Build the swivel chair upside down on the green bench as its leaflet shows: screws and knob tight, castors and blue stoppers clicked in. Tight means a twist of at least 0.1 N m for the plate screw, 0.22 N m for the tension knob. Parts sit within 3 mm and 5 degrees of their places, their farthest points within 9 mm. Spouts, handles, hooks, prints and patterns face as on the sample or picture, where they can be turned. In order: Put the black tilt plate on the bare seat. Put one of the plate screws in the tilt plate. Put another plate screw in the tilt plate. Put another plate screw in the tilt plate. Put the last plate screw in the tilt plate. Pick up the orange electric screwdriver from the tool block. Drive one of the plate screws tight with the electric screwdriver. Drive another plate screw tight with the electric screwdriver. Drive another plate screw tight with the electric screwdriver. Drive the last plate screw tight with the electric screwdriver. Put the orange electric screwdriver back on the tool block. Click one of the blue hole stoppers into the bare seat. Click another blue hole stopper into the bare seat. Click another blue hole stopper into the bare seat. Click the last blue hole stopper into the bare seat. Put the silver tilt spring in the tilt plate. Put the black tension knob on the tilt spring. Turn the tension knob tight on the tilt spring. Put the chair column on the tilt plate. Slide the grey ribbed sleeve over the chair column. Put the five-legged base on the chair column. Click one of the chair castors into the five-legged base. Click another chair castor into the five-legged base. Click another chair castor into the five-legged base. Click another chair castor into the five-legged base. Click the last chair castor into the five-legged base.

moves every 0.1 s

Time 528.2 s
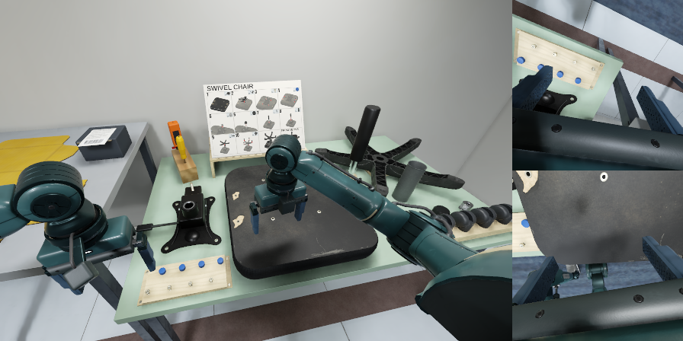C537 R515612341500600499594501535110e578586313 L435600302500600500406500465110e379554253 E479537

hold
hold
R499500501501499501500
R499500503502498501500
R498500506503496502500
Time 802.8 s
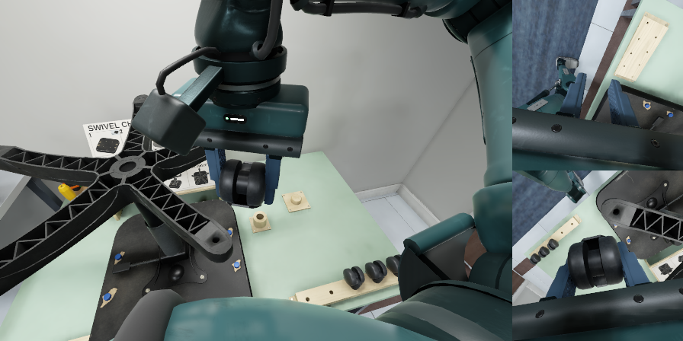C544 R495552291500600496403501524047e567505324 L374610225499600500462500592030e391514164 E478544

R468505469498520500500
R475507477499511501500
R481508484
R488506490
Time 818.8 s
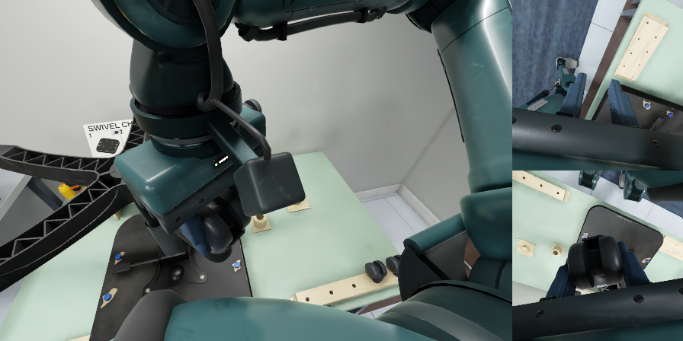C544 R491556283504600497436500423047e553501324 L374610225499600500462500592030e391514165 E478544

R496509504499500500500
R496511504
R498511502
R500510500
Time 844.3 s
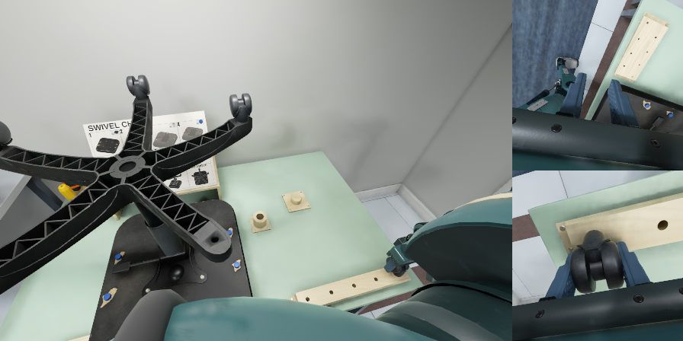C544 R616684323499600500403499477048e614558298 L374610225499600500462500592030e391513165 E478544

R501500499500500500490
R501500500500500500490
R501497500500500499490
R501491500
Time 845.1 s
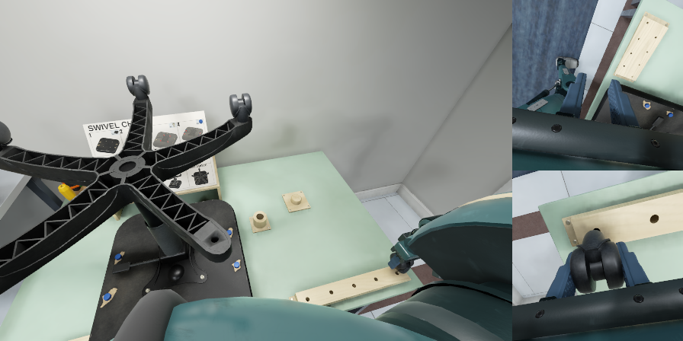C544 R616675324500600500403500477047e618550294 L374610225499600500462500592030e391513165 E478544

R492454510
R487451511
R481452510
R474455508
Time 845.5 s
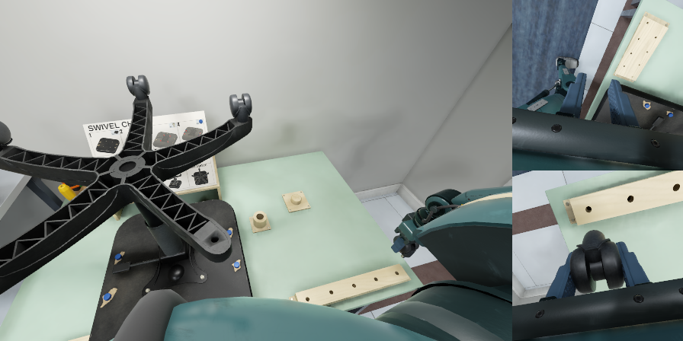C544 R611654328500600501403500477047e624540283 L374610225499600500462500592030e391513165 E478544

R468458507
R465460506
R463462505
R463463505
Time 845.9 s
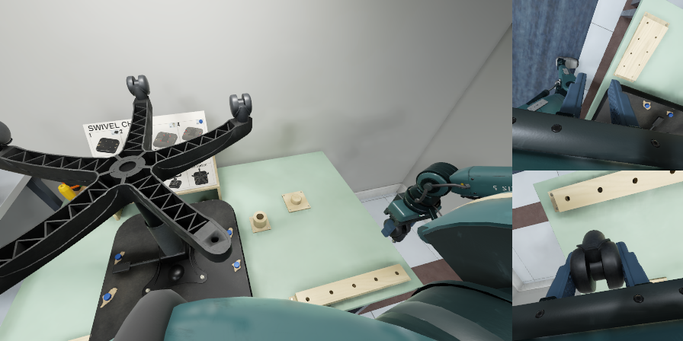C544 R597636331500600501403500476047e626536278 L374610225499600500462500592030e391513165 E478544

R463462505e501503499
R463462505
R462462505
R462462503
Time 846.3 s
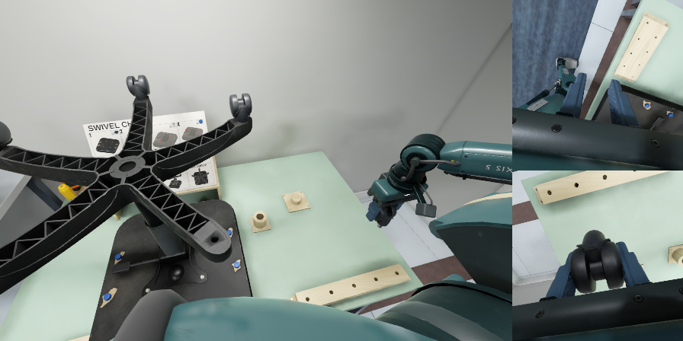C544 R580620333500600501403500476047e626538279 L374610225499600500462500592030e391513165 E478544

R463462501
R464462499
R464461496
R465461493
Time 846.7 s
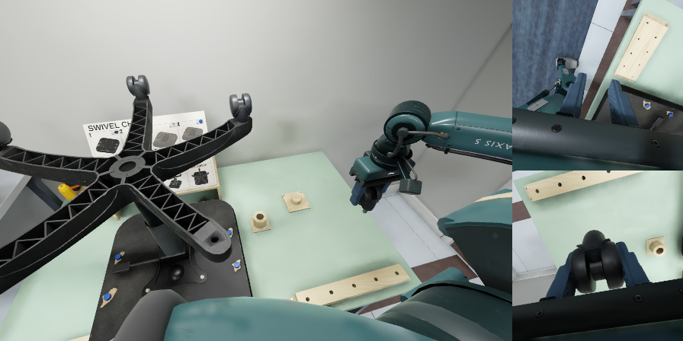C544 R565603332500600500403500476047e623539286 L374610225499600500462500592030e391513165 E478544

R465461491
R465461490
R465461490
R465461489
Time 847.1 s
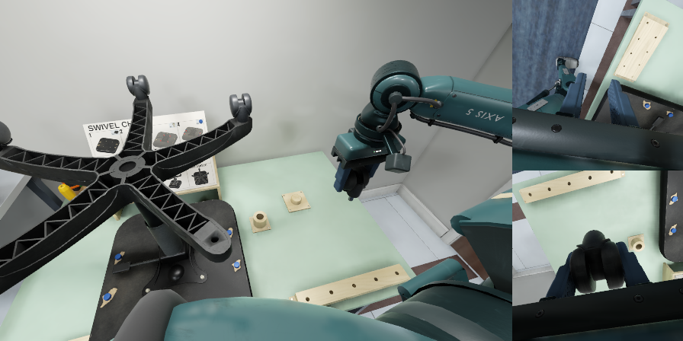C544 R550585328500600500403500476047e618539297 L374610225499600500462500592030e391513165 E478544

R465461489e476491533 Le500500500
R466461490
R465461490
R465462488
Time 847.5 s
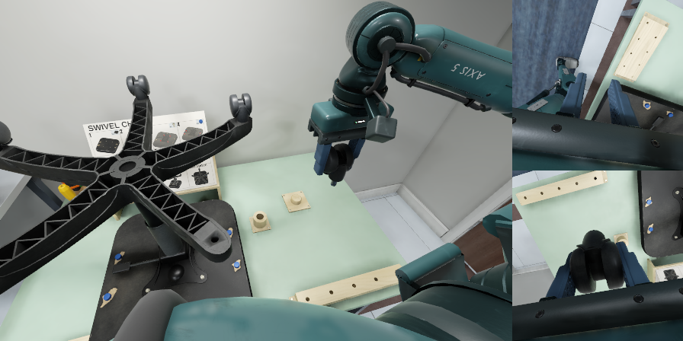C544 R535568324500600500403500476047e606535312 L374610225499600500462500592030e391513165 E478544

R464465485e464479528
R463470480e464471522
R461477473e463469518
R462485467501500501500
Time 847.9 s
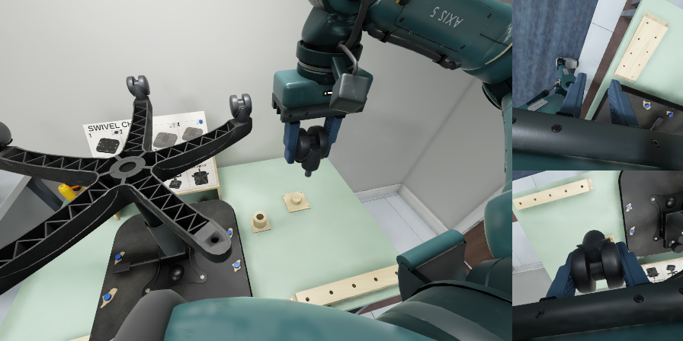C544 R519555315500600500403500476047e590523322 L374610225499600500462500592030e391514165 E478544

R463491464502500501500
R463495462
R463497461501500501500
R464497462
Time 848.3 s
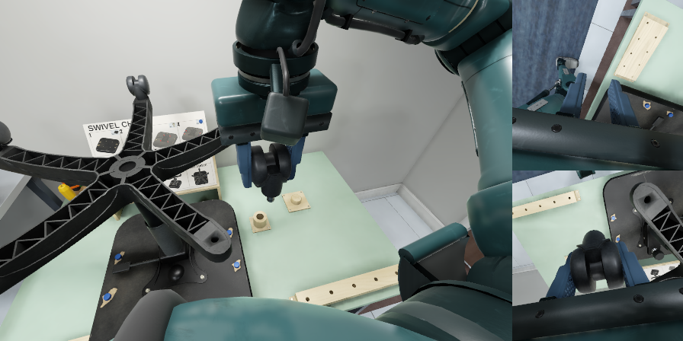C544 R503552298500600503403501476047e569514328 L374610225499600500462500592030e391513165 E478544

R467500465
R472505472500500501500
R477507479
R483507485
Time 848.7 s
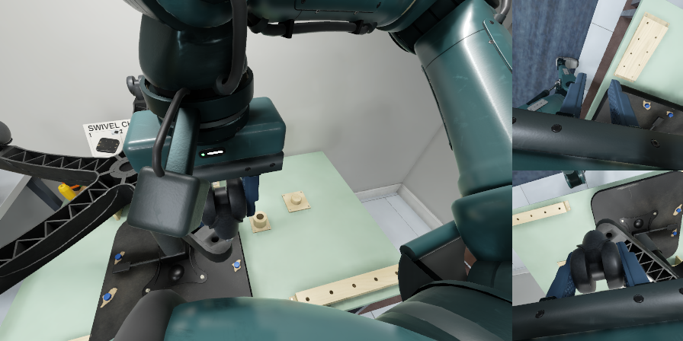C544 R490554286500600503403501476047e551508327 L374610225499600500462500592030e391513165 E478544

R489506491
hold
hold
hold
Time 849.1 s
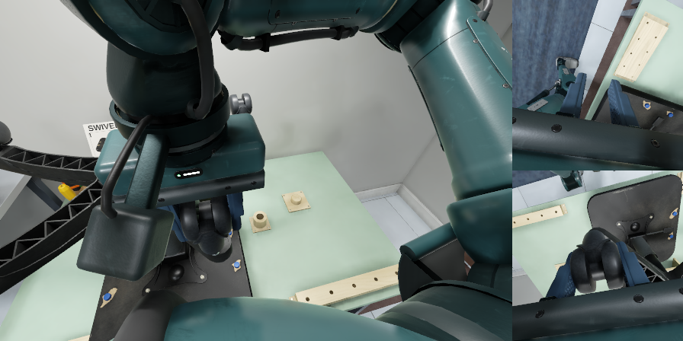C544 R488555283499600503403500476047e547507327 L374610225499600500462500592030e391513165 E478544

hold
R498502506
R497505512
R497506515
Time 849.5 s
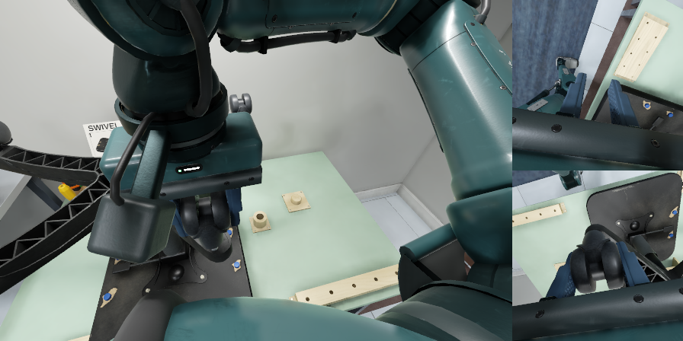C544 R487556286499600503403500476047e548509328 L374610225499600500462500592030e391513165 E478544

R497507515
R497509511
R498510506
R499509502
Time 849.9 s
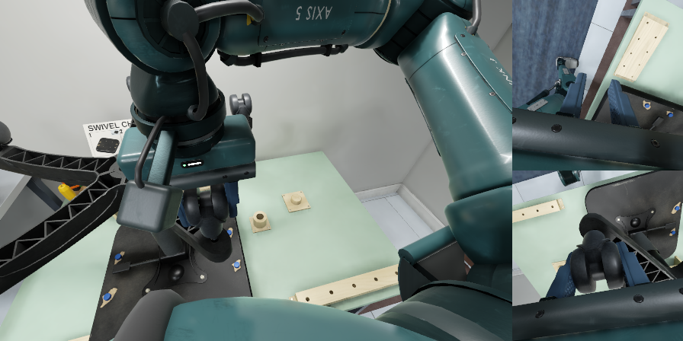C544 R486560291499600503403500476047e549512329 L374610225499600500462500592030e391513165 E478544

R500508501
R500508500
R500507500
R500504500
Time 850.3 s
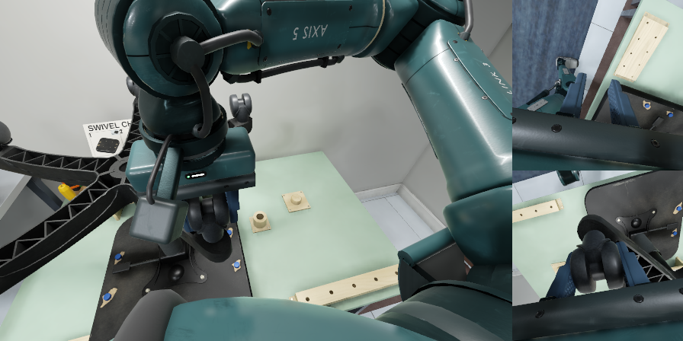C544 R486564291499600503403500476047e549514330 L374610225499600500462500592030e391513165 E478544

hold
hold
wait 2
R501505499
R501511499
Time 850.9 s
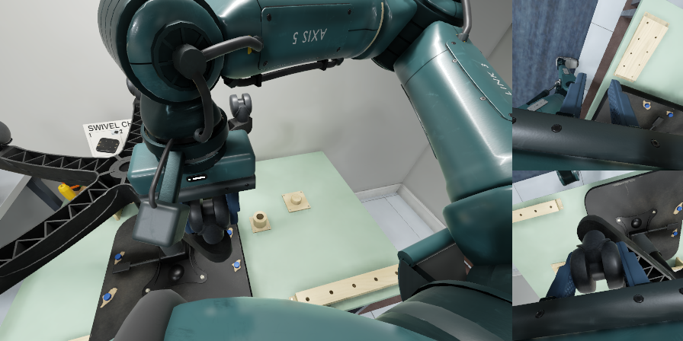C544 R486565291499600503403500476047e549514330 L374610225499600500462500592030e391513165 E478544

R501513499
R501514499
R501514499
R500515501
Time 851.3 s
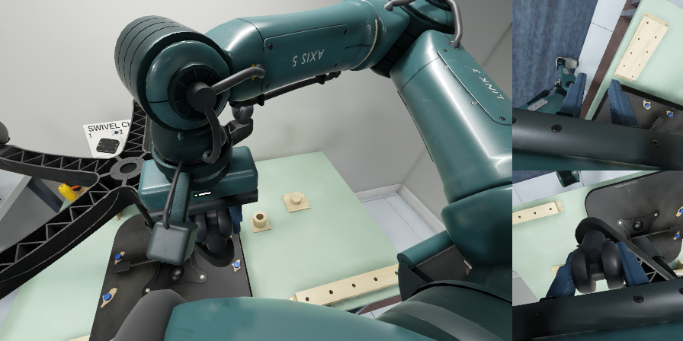C544 R486569290499600503403499476047e549516331 L374610225499600500462499592030e390514165 E478544

R499514502
hold
hold
R498508503e499500500
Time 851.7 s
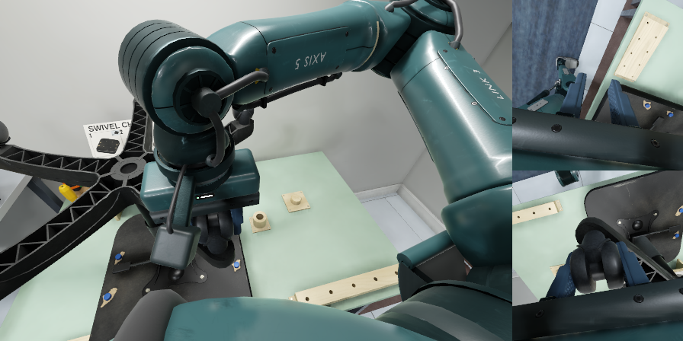C544 R486569290498600503403499476047e549517331 L374610225499600500462499592030e390514165 E478544

R497502503500499499500
R497497503
R497494503
R498495501
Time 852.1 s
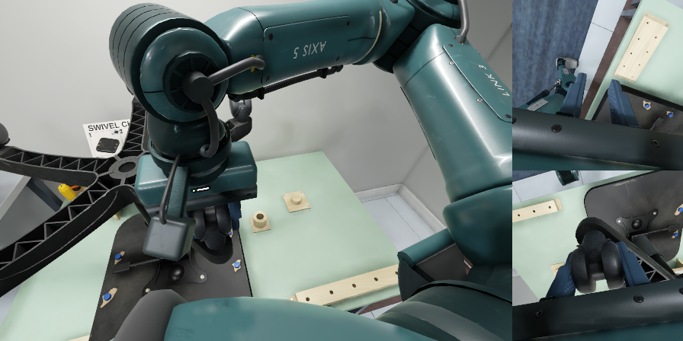C544 R486567290499600503403500476047e549515330 L374610225499600500462500592030e391513165 E478544

hold
hold
hold
R500500500501500501519
hold
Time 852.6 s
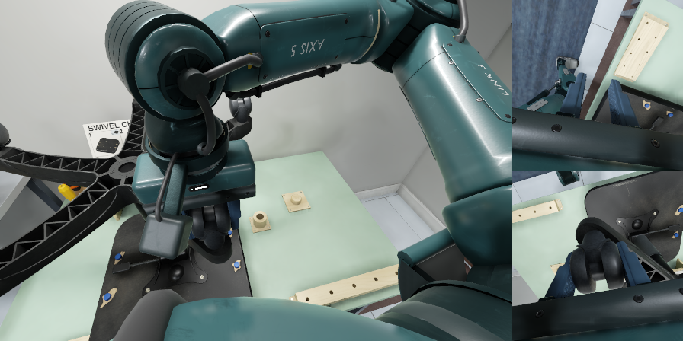C544 R486567290499600503403500476053e549514330 L374610225499600500462500592030e391513165 E478544

R500500500500500500500
R500500500
hold
hold
R500496500
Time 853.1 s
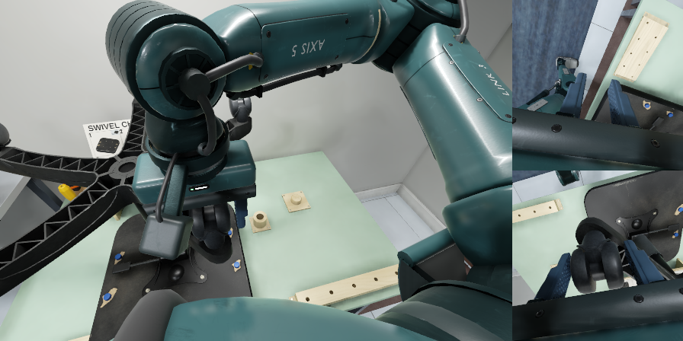C544 R486567290499600503403500476066e549514330 L374610225499600500462500592030e391513165 E478544

R500489500
R500478500
R500467500
R508465502
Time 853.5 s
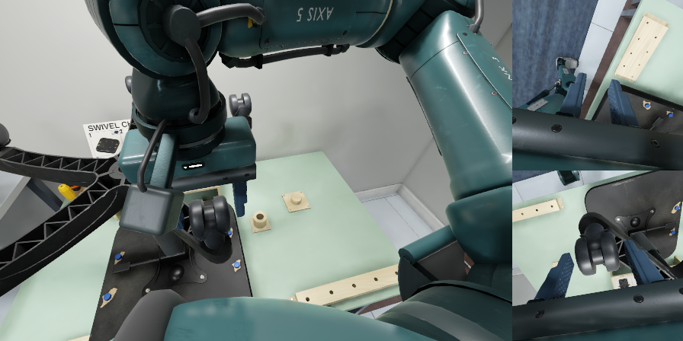C544 R486558290499600503403500476066e550510329 L374610225499600500462500592030e391513165 E478544

R523471504
R537481507
R545492510
R549499510
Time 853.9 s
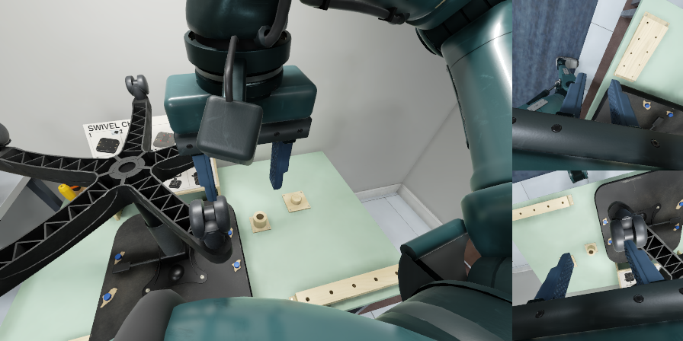C544 R500549293498600504403499476066e565509327 L374610225499600500462500592030e391513165 E478544

R550501510
R550501510
R550502510
R549502510
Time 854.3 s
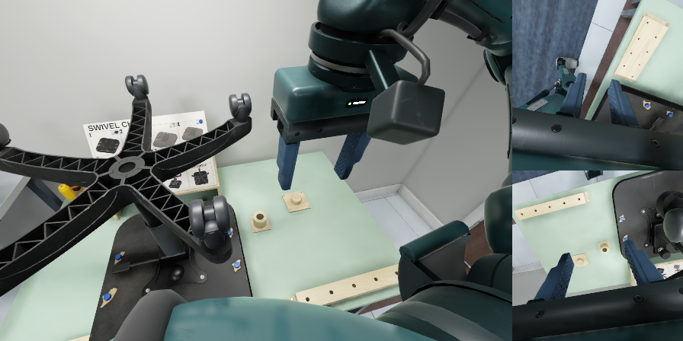C544 R521549298498600504403499476066e589518321 L374610225499600500462500592030e391513165 E478544

R548501509
R540501508
R527501506
R515500503
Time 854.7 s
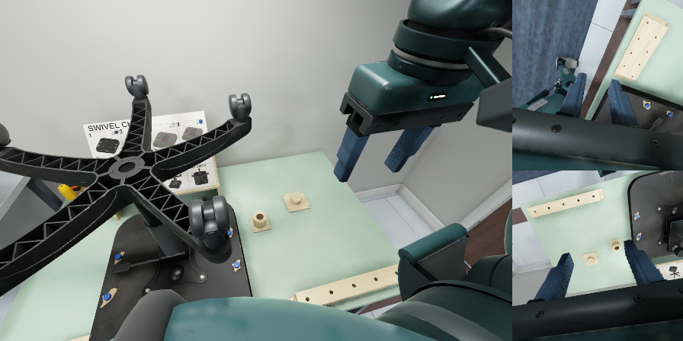C544 R538550301498600504403499476066e606526310 L374610225499600500462500592030e391513165 E478544

R506500501
hold
hold
hold
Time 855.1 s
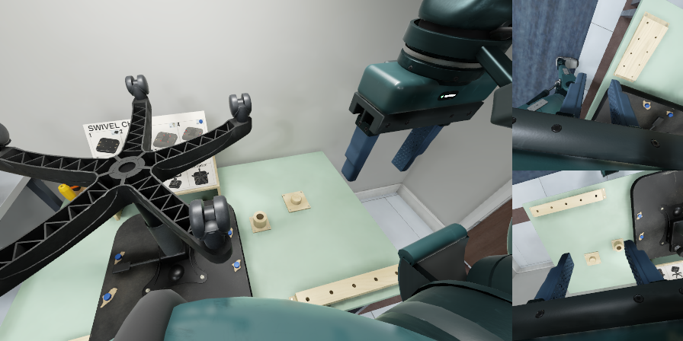C544 R540550301499600504403500476066e608527309 L374610225499600500462500592030e391513165 E478544

hold
hold
hold
hold
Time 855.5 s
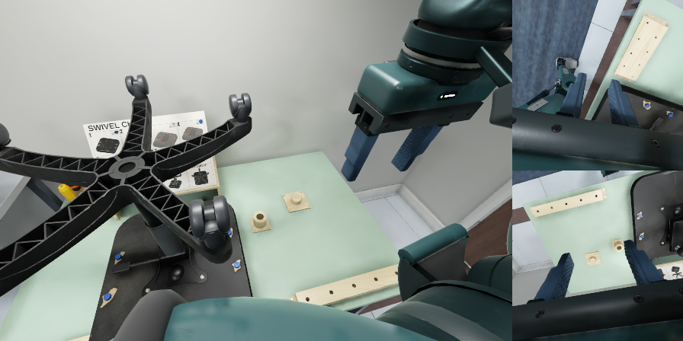C544 R540550301499600504403500476066e608527309 L374610225499600500462500592030e391513165 E478544

hold
hold
hold
hold
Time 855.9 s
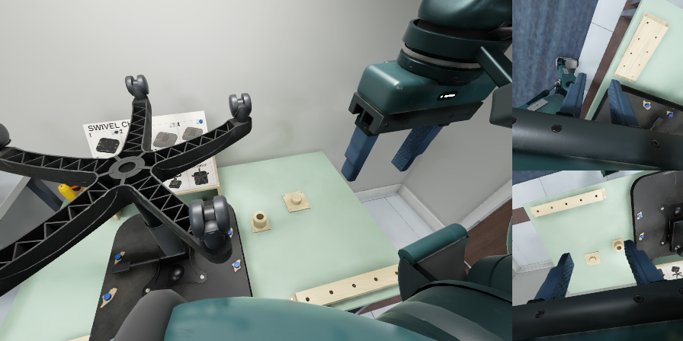C544 R540550301499600504403500476066e608527309 L374610225499600500462500592030e391513165 E478544

done
